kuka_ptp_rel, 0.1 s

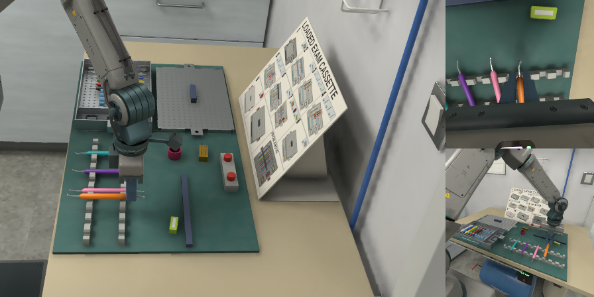R joints 3 40 -37 103 32 48 -54, 506 -254 67, 1 0 -100, -2 -100 0, 10. Torso joints 579. Base. Camera 493 -1229 949, 16 78 -61, 99 -12 10

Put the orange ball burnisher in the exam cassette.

PTP_REL {A1 -2.95, A2 -1.81, A3 -0.25, A4 2.17, A5 -0.55, A6 -1.09, A7 2.34}
GRIP(0.3)
